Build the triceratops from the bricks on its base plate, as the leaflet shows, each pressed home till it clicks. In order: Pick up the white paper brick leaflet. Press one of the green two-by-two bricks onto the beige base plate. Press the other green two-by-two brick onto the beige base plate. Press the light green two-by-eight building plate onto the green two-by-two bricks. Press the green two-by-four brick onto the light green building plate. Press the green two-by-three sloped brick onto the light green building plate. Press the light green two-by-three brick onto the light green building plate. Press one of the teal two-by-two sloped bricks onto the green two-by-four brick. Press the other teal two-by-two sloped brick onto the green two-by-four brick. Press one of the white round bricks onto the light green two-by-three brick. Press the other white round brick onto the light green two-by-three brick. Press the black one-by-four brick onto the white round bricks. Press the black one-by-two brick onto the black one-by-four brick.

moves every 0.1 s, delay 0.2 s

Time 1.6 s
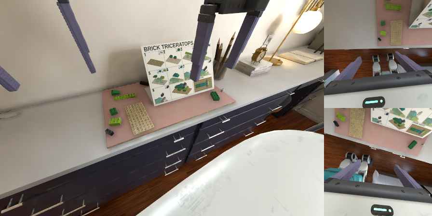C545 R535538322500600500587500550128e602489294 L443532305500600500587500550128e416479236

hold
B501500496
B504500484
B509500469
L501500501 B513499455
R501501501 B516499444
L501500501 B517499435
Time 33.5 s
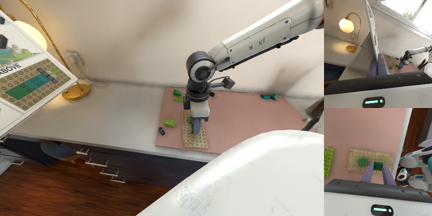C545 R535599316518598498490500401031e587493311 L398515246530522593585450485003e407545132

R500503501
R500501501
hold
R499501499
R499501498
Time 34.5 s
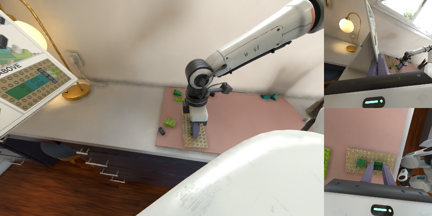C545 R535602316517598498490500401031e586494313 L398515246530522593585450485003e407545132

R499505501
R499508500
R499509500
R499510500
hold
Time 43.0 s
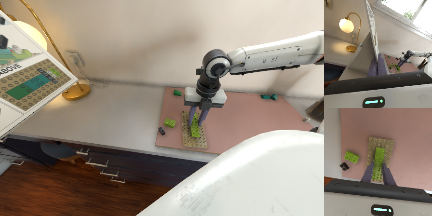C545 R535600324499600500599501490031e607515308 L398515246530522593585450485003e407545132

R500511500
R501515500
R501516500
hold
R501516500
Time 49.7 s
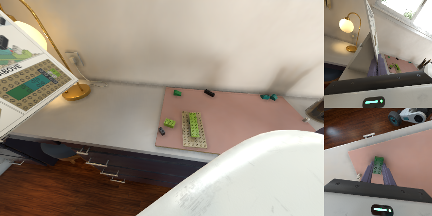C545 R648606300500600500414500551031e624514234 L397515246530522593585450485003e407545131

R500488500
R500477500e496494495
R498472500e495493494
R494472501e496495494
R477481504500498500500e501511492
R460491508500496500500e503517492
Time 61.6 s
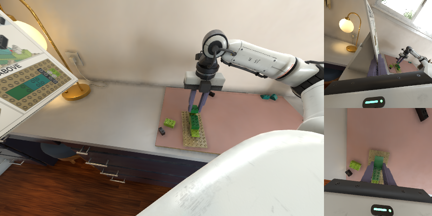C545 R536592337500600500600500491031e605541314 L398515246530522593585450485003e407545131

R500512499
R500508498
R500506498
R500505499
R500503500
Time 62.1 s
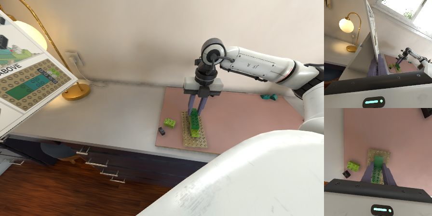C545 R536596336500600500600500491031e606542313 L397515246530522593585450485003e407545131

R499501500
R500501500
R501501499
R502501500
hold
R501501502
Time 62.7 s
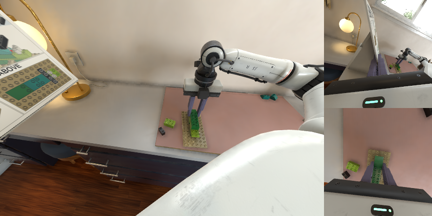C545 R536598336500600500600500491031e607542313 L398515246530522593585450485003e407545131

R500502502
R499503501
R498503500
R499506500
R500508500
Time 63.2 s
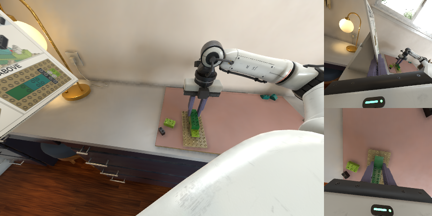C545 R536598336500600500600500491031e606542313 L398515246530522593585450485003e407545132

R500509500
R500510500
R500511500
hold
hold
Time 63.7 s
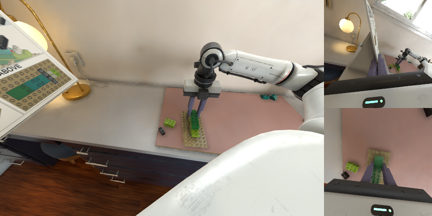C545 R536599336500600500600500490031e607543313 L397515246530522593585450485003e407545132

R500506500
R500501500500500500510
R500500499500500500509
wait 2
R500498501
R500488501
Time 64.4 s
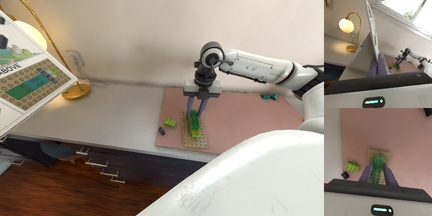C545 R536598336500600500600500490041e606543313 L398515246530522593585450485003e407545131

R499478500500501501514
R496477499501507500500
R491482499501514500500e490495509
R486490499502523499500
R484496499503531499500
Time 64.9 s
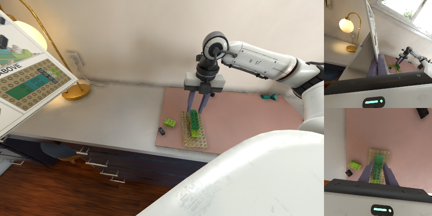C545 R536592336500600500599500488040e605542314 L397515246530522593585450485003e407545131

R482500499503534499500
R482500499502534498500
R482500499502535498500e476497515
R482500498502535498500e479487513
R482500497502534498500e480482512
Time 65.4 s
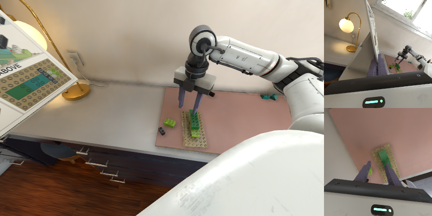C545 R526588335504600504577500436054e595542322 L398515246530522593585450485003e407545131

R482500497502534498500e478482510 Le503501498
R482500497501535498500e477482509
R482500497501535497500e475488509
R483501497500534497500e478488507
R484503497500533498500e480488505
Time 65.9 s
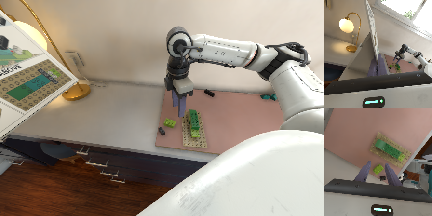C545 R517589334511599503527500404054e583533328 L398515246530522593585450485003e407545131

R486504497500530498500e484494504
R489508497500524498500e488500503
R492514498500514499500
R494516499
R497511500
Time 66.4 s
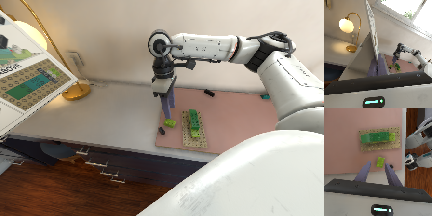C545 R508590332516598494463500407054e572529331 L398514246530522593585450485003e407545131

hold
hold
hold
R499511496
R497522493500499501500
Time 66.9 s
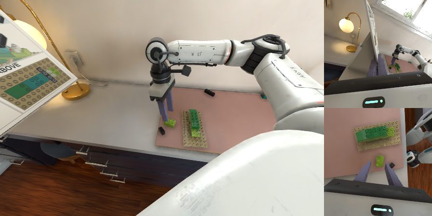C545 R507595332516598493459500409054e571531332 L398514246530522593585450485003e407545131

R498524495
R499520498500499500460
R499512499500500500460
R500504500500500500460
R501500500500500500461
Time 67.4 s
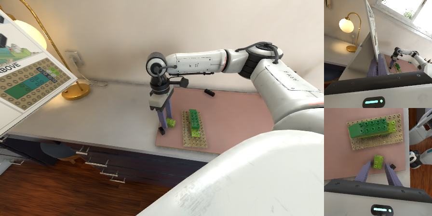C545 R506605330516598493461500408050e570535332 L398514246530522593585450485003e407545131

hold
R500500500
R500498500
R500489500
R500478500
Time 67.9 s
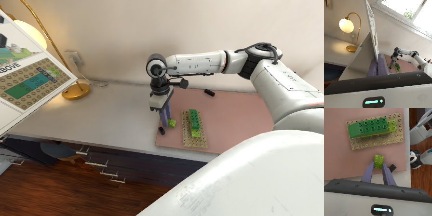C545 R506605330516598493460500408031e570535332 L398514246530522593585450485003e407545131

R500472500
R501471500
R503472499500502500500
R506475496500506500500
R513485491499516500500
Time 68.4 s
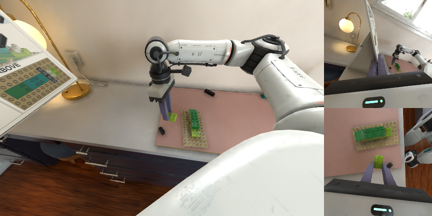C545 R506592330516599493460500408031e570531332 L398514246530522593585450485003e407545131

R519494487499526500500
R524499485500531499500e529498491
R525500484500532499500
R525500483499532500500
R526500483499533500500
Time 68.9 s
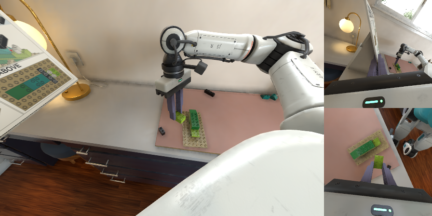C545 R515587324512599488426500432031e580529329 L397515246530522593585450485003e407545131

R525500484500533500500
R524500485500532500500
R521501487499530500500
R517503489499527499500
R512507492499517499500
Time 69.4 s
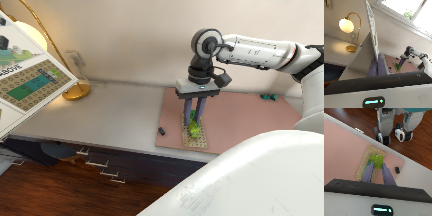C545 R529587315501599483401499488031e600531318 L397515246530522593585450485003e407545131

R508510495
R505507498500501500500
hold
hold
R500500500
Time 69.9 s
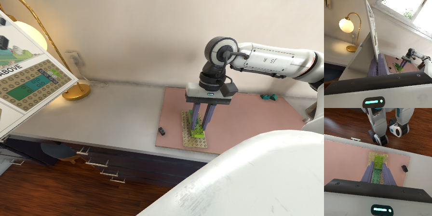C545 R534591312498598483400500509031e609534311 L398515246530522593585450485003e407545131

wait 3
R495493505
R489488513
R478491526
R467497537500501500500e466492526
R464500542e461492526
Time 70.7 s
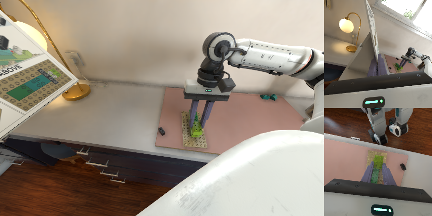C545 R532588315498598483400500509031e606533314 L398515246530522593585450485003e407545131

R466502540e464493521
R474508530
R483515520
R491520511
R497523505
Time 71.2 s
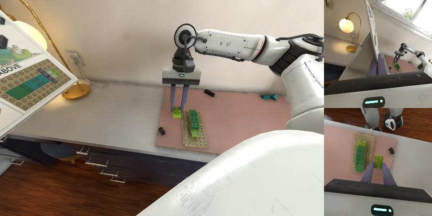C545 R516588333499598482401501510031e587529326 L398515246530522593585450485003e407545131

R499524501
R500524500
R500521500
R500518500
R500511500
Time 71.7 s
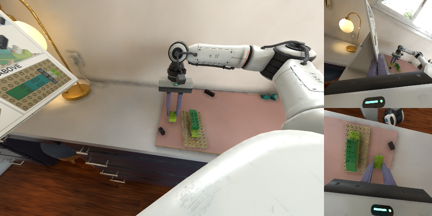C545 R512599338498598483401500510031e585534327 L398515246530522593585450485003e407545131

hold
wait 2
R500501500500500500510
R500501500500500500509
hold
hold
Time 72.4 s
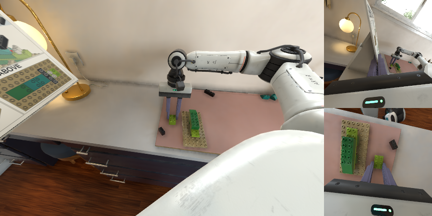C545 R512606338498598482400500510031e585536328 L398515246530522593585450485003e407545131

R500498500
R500487500
R500476500
R500471500
R500471499
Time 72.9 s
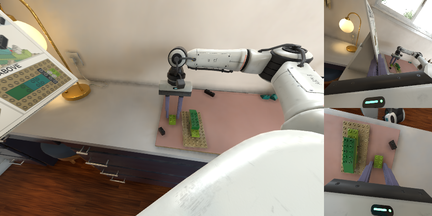C545 R512602338498598483401500510040e585535327 L397515246530522593585450485003e407545131

R500478497
R501489495500499500514
R501504496
R500514498
R500512500
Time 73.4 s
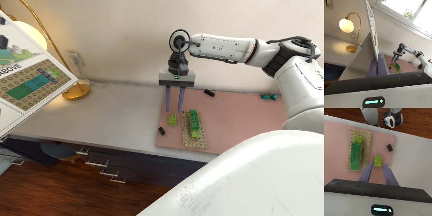C545 R512591337498599483400500509040e585531327 L398515246530522593585450485003e407545131

R500504500
hold
hold
hold
R500511500
R499522500
